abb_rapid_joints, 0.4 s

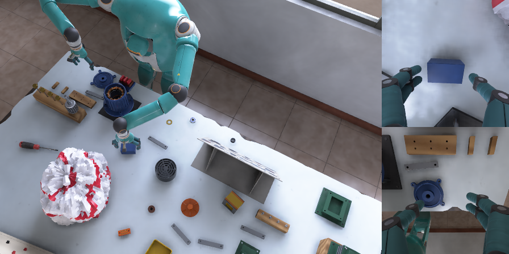R joints 68 86 -59 137 -92 83 -25, 319 -266 148, 0 -1 -100, 5 -100 0, 81, tips 0 -50 145, 12 48 146, -12 48 146. L joints 85 43 -78 64 -92 76 -21, 588 190 56, 1 -1 -100, 51 -86 2, 91, tips 0 55 145, 12 -54 146, -12 -54 147. Torso joints 468. Base. Camera 1022 740 1529, -42 -19 -89, -48 88 4
T_ROB_R: MoveAbsJ [68.1,85.7,-58.5,137.2,-91.8,83.1,-24.7], vmax, fine, tool0;
T_ROB_R: g_MoveTo 81.1;
T_ROB_R: Set_thumb [0.0,-50.1,145.1];
T_ROB_R: Set_index [11.5,48.1,146.3];
T_ROB_R: Set_middle [-11.5,48.2,146.3];
T_ROB_L: MoveAbsJ [85.1,42.7,-77.6,63.6,-92.1,76.3,-20.5], vmax, fine, tool0;
T_ROB_L: g_MoveTo 91.3;
T_ROB_L: Set_thumb [0.0,54.6,145.1];
T_ROB_L: Set_index [11.5,-53.7,146.4];
T_ROB_L: Set_middle [-11.5,-53.8,146.7];
Set_torso [467.7];
Set_base [0.0,0.0,0.0];

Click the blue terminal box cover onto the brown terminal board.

T_ROB_R: g_MoveTo 81.6;
T_ROB_R: Set_thumb [0.0,-50.9,145.7];
T_ROB_R: Set_index [11.5,48.5,146.3];
T_ROB_R: Set_middle [-11.5,48.6,146.3];
T_ROB_L: MoveAbsJ [83.2,41.1,-78.2,61.7,-93.2,74.1,-21.0], vmax, fine, tool0;
T_ROB_L: g_MoveTo 91.7;
T_ROB_L: Set_thumb [0.0,54.8,145.1];
T_ROB_L: Set_index [11.5,-54.1,146.4];
T_ROB_L: Set_middle [-11.5,-54.1,146.6];
Set_base [-0.1,-0.1,0.0];
